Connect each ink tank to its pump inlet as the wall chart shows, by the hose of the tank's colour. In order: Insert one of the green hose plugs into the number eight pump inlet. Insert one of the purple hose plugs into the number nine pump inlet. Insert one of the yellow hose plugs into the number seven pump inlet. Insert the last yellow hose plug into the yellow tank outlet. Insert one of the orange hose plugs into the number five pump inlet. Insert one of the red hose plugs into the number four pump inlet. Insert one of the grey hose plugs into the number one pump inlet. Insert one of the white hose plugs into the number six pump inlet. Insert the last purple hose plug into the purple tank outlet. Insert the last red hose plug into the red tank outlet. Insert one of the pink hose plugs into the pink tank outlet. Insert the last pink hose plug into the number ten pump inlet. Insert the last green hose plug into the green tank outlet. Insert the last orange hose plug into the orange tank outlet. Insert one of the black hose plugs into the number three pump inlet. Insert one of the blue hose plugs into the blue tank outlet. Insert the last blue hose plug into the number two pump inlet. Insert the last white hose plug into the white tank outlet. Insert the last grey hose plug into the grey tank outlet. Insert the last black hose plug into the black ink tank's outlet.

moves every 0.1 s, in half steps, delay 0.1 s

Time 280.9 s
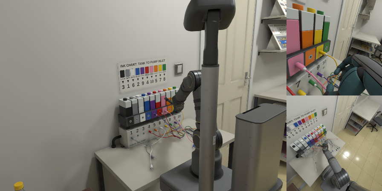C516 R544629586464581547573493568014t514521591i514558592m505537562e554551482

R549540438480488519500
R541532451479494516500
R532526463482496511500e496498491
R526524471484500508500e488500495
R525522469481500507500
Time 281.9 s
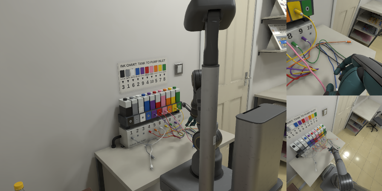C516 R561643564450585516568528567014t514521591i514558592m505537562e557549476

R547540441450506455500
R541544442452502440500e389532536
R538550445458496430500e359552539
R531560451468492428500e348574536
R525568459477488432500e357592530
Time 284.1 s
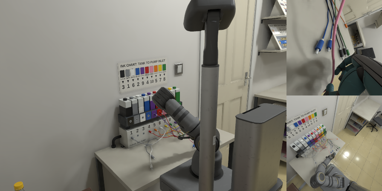C516 R578673541527594479562500579014t514521591i514558592m505537562e515572488

hold
Rt500502500i500498500
Rt501505500i501495500
hold
Ri500495500
Rt500502500i500495500
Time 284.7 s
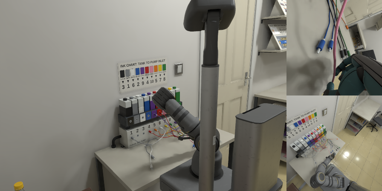C516 R578673541527594479561500580009t515525591i515554592m505537562e515572488

Ri501495500
Rt500502500i501495500
Rt500502500i501495500
Rt500503500i500495500
Rt500504500i500495500
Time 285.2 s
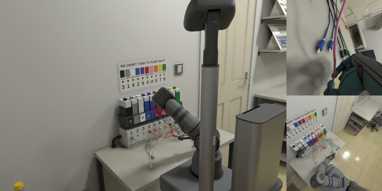C516 R578673541527594479561500580002t515527591i516547592m505537562e515572488

Rt500504500i501495499
Rt500504500i501495499
Rt500505499i501495498
Rt500501499i500498499
Rt500506496i501494495m500500499
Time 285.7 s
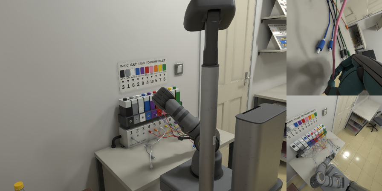C516 R578673541527594479561500580000t515530592i516543593m505537562e515572488

Rt501512493i502489492m500500497
Rt502516490i503486489
Rt502515491i503486490m500500497
Rm500500497
hold
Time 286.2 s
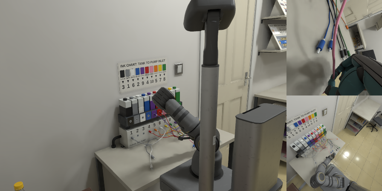C516 R578673541527594479561500580000t515531591i516543592m506537559e515572488

Rm500500497
hold
Rm500500498
Rm500500498
Rm500500498
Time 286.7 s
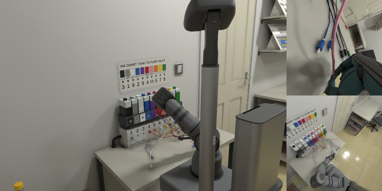C516 R578673541527594479561500580000t515531591i516543592m506537555e515572488

Rm500501498
hold
hold
R504478499
R505454497
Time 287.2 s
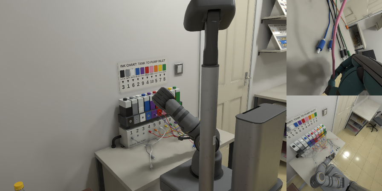C516 R578673541527594479561500580000t515531591i516543592m506538553e515572488

R508424492
R510408491
R512396491500498498500
R511392493
R509390494500496498500
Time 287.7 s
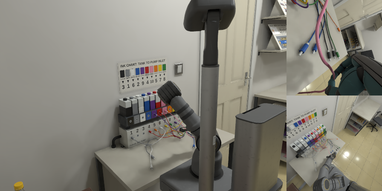C516 R580657540527594480560500580000t515531591i516543592m506538553e522561476

R509390496500496500500
R510390500500492500500
R512392505500488498500
R515394517500480498500
R522400530498472499500
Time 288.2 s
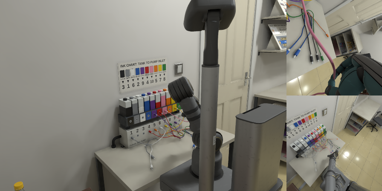C516 R582635539528594481557500582000t515531591i516543592m506538553e531555458

R531420548498462500500
R540442562500454500500e557476521
R546464575500448500500e564476540
R551478580500448498500e573478552
R550492586501448498500e587482559
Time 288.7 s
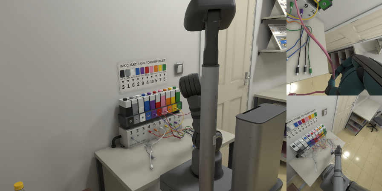C516 R589616550532594490529500596000t515531591i516543592m506538553e542550458

R553500588502450500500e596488561
R551506590502452500500
R549506591502454500500
R547508591502456500500e633524555
R545508590502458500500e639538552
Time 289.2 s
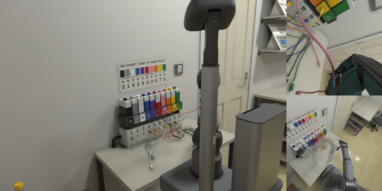C516 R600615567534594501495501600000t515531591i516543592m506538553e564548472

R544506584502464501500
R535506574502470501500
R527506557502478500500
R518506541502484500500
R510502522
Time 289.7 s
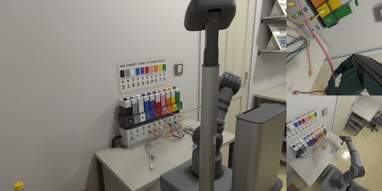C516 R610617587532594511465500594000t515531591i516543592m506538553e589558483

hold
hold
hold
hold
R499500502
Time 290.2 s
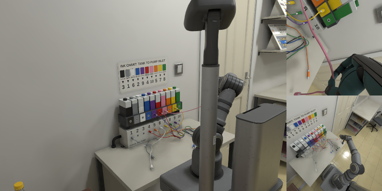C516 R611618590531594513462500592000t515531591i516543592m506538553e592560485

hold
hold
hold
hold
hold
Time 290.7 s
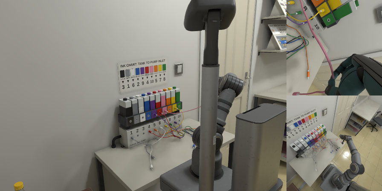C516 R611618590531594513462500592000t515531591i516543592m506538553e592560485

hold
R496512499
R491526496502500501500
R484542492504500501500
R479550489507500502500
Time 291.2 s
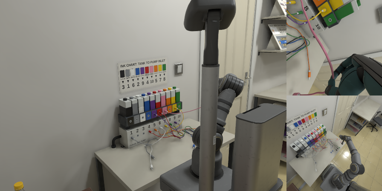C516 R610621590531594514462499592000t515531591i516543592m506538553e592560485

R472556486509500502500
R466558486509500504500
R463556484509500504500
R459554483509500504500
R457552484509500504500
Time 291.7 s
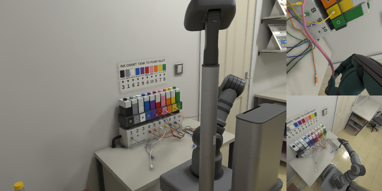C516 R604633587529594520462492592000t515531591i516543592m506538553e592560483

R455550484509500504500t501515492
R455550484509500504500
R457550484509500504500
R457550484509498504500
R455552484510498506500
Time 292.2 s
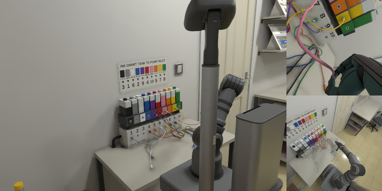C516 R594645583526593527462484591000t515531591i516543592m506538553e592559483

R457552484509500504500
R455552486509500504500
R457552486509500504500
R459554485510500506500e526528522
R461554485512500505500e536538522
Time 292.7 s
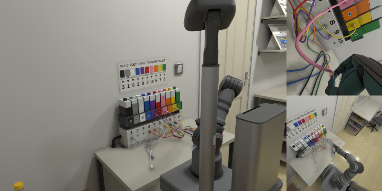C516 R585655580523591534463476590000t515531591i516543592m506538553e592561487

R462554487511500503500e545546522
R464550488509500504500e543548522
R468544489507500502500e538546519
R477534491507500502500
R482526494
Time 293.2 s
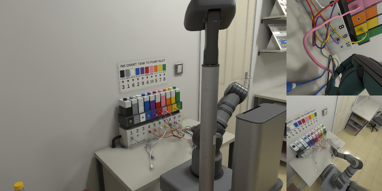C516 R576668577520589541464468587000t515531591i516543592m506538553e601571492

R489516499504500501500
hold
R500502500
hold
hold
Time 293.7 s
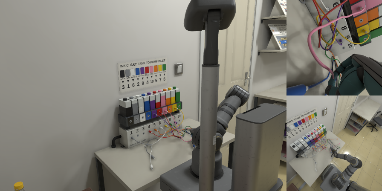C516 R574670576519588543464465587000t515531591i516543592m506538553e603575494

Rt501514492
Rt500507497i501494496m500500501
Rt498490504i498513503m500500504
Rt498478504i497528504m500497507
Rt498476504i497531503m500499507
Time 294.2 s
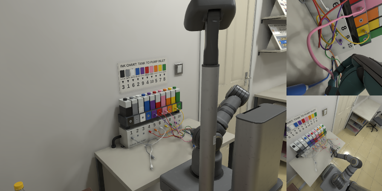C516 R575670576519588543464465587003t514528592i515548593m506538555e604575494

Ri499521501m500500506
Rt499491500i499508500
Ri500501500
hold
hold
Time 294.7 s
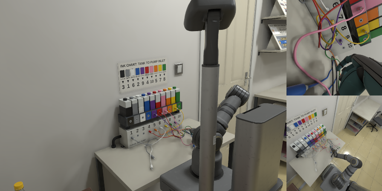C516 R575670576519588543464465587037t513506595i513574596m506537562e604575494

hold
hold
hold
hold
R498498500
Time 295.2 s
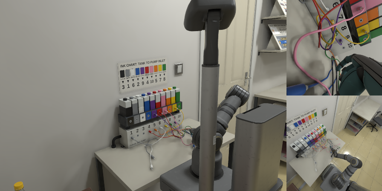C516 R575670576519588543464466587038t512505595i513574596m506537562e603575494

R498486500t501499500
R500470500
R503444497
R505422495
R508404490
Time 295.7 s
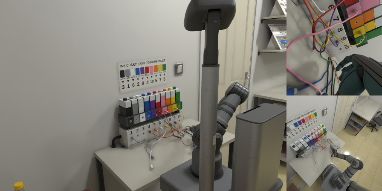C516 R575664576519588543464465587038t513505595i513574596m506537562e602571492

R511398485t499500500
R514396480
R517398477
R517406477
R517414479
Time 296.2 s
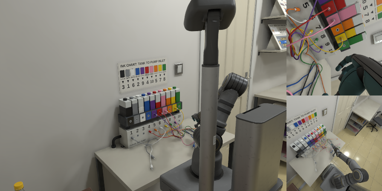C516 R577643572519588543464466587038t513505595i513574596m506537562e591556474

R514430482
R511444487
R506466492
hold
hold
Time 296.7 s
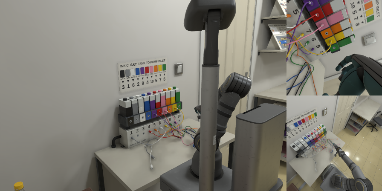C516 R581628568519588543464466587038t512505595i513574596m506537562e587553460

hold
hold
hold
R499500502
R497500503
hold
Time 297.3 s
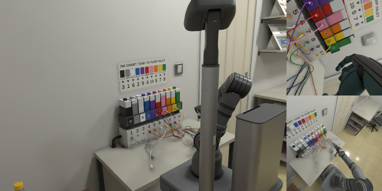C516 R581628568519588543464466587038t512505595i513574596m506537562e587553459

hold
hold
hold
B500494500
B500482500
R503502503 B500467500
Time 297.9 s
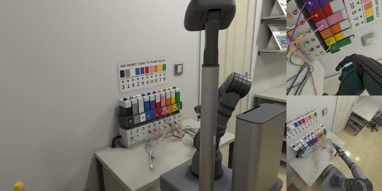C516 R580628568519588543464466587038t512505595i513574596m506537562e587553460

B500454500
B499444500
B499437500
B499434499
B500435499
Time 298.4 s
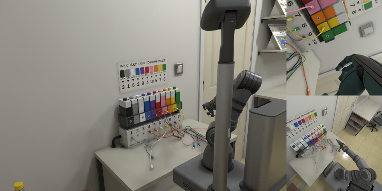C516 R600628582519588543464465587038t512505595i513574596m506537562e607553474

B500439500
B500446500
B499456500
B499470500
B500484500
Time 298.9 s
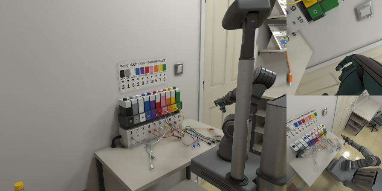C516 R624628599519588543464466587038t512505595i513574596m506537562e630553491

hold
hold
hold
hold
hold
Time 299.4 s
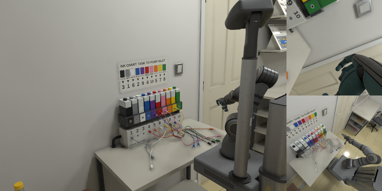C516 R627628601519588543464466587038t512505595i513574596m506537562e634553493

R499496502500502502500
R502486508505506505500
R505468519511514510500
R510448531516524516500
R510428541525534525500
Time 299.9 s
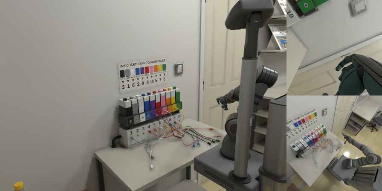C516 R628624603518587546470461587038t512505595i513574596m506537562e633553493

R510410549533542533500
R509398553541548541500
R510394557547552548500e430482524
R509396560553556555500e424484535
R511404559558558560500e421490548
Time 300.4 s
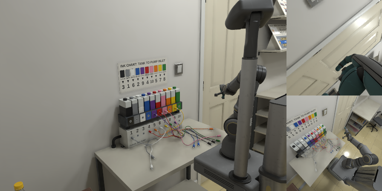C516 R630603615512576563515435575038t512505595i513574596m506537562e621549495

R512418555561560563500e428496559
R518436547564562566500e433504568
R519458536566566566500e440510575
R524484521566570566500e448518581
R526518504560574566500e457524583
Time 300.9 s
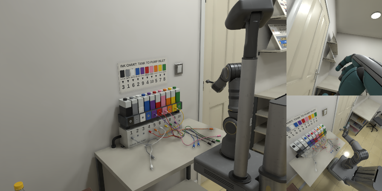C516 R633587626515550585569433527038t512505595i513574596m506537562e605548507

R523552484553578565500e463530583
R516584465545582563500e471534583
R503612448534586562500e479540581
R490630435523588558500e488542577
R472638422512586555500e493544572
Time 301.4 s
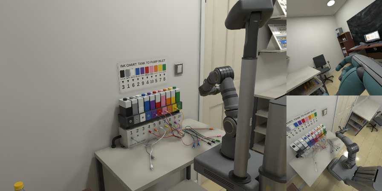C516 R638601620552531579585483450038t512505595i513574596m506537562e598555525

R458634416502584549500e500544566
R445624413493578545500e504542557
R438606417487570538500e508540549
R436586425483560533500e508534541
R441564436482548527500e508530533
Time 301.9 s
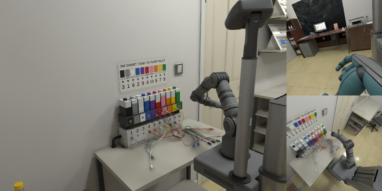C516 R628630600574554539543506410038t512505595i513574596m506537562e597564539

R451546451483538523500e508524525
R465530466485526516500
R479516481492516510500
hold
hold
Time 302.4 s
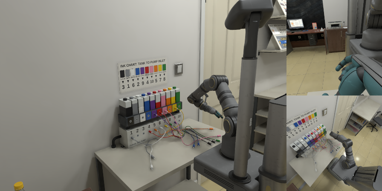C516 R620638590573567516521500402038t512505595i513574596m506537562e599569544

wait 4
R502498500
hold
hold
hold
R496524499498500500500t500501499i500499499
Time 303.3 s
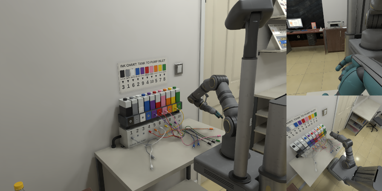C516 R620638590572567515520500402038t512505595i513574596m506537562e599569544

R491552496t500507495i500493495
R484588496t501512496i501488496
R485606498t501511497i501489497
R489612497t502510499i501495500
R493606498t501503499i501495500
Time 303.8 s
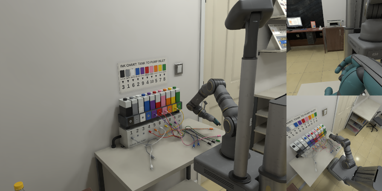C516 R617654589573567514520499402021t513516591i514562592m506537562e597575549

R498588499i500495500
R498568500i500496500
R500540500t500501500
Rt500504500
Rt500501500i501498499
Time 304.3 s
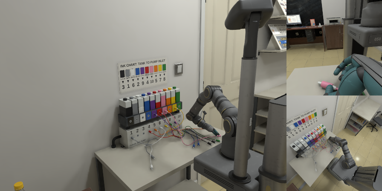C516 R617670589573567514520499402017t514518590i514557592m506537562e595586555

Rt500505499i501494498m500499498
Rt500501500i500499500m500499500
Rt500501500i499502500
R507506502500500498500i499503501
R514512505501500496500
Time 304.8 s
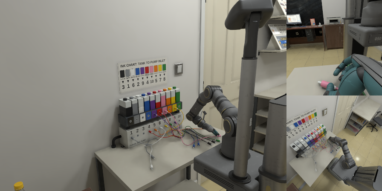C516 R617671589572568514520500402011t514522590i515555591m506536562e595586555

R516518504
R511520503
R506520500
R504518501
R502512501
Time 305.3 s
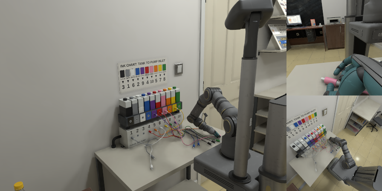C516 R619675589574566515520500402012t514522590i514556592m506536562e595590557

hold
Rm499501500
hold
R500500500
Rm500500501
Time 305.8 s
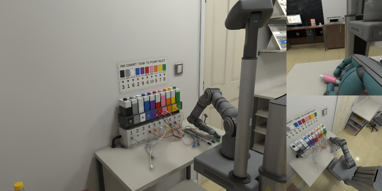C516 R620676590574566515520500402013t514522590i514556592m505537562e595591557

hold
Rt500502500i500498500
Rt501505500i501495500
hold
Ri501495500
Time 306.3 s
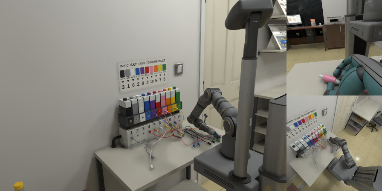C516 R619676589574566515520500402008t514524590i515554592m505537562e595591557

Rt500502500i500495500
Rt499497500i500495500
Ri500495500
Rt500501499i501497498
Rt501508497i501494496m500500498
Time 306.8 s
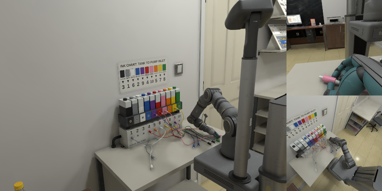C516 R619676589574566515520500402006t514524590i515547592m505537563e595591557

Rt501510496i501493495m500500497
Rt501508497i501494497
Rt501507498i501495498m500500497
hold
Ri501494497m500500497
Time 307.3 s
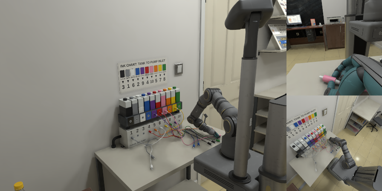C516 R619676589574566515520500402003t515526590i516547592m505537559e595591557

hold
hold
R498474500500494500500t501508497i502492496m500500498
R494446501500488500500t501511495i502490494m500500498
R486418503499470502500m500500498
R481408505499452504500t501512495i500489494m500500498
